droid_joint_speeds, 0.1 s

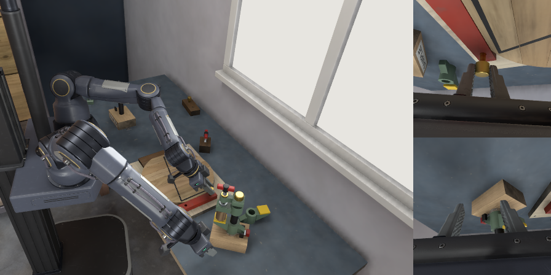R joints 61 34 18 90 13 30 98, 471 -519 114, 51 16 -85, -31 95 0, 55. L joints -21 98 58 58 -121 69 -99, 563 -257 75, 60 -11 -79, 18 98 0, 22. Torso joints 584. Base. Camera 229 -1083 1020, 26 74 -61, 96 -27 9

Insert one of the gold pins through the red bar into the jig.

[0.00, 0.00, 0.00, 0.00, 0.00, 0.00, 0.00, 0.50, 0.00, 0.04, -0.04, -0.01, -0.01, -0.04, 0.03, 0.67, 0.000, 0.000, 0.000, 0.00]
